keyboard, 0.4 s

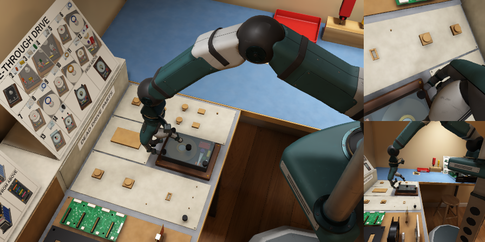R -45 1060 737, 60 80 7, -79 60 -10, 49, tips 15 3 125, 15 90 125, 6 44 74. Base. Camera 1145, 0 79 62, 100 0 0

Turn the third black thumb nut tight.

> a6 w9 q49 x1
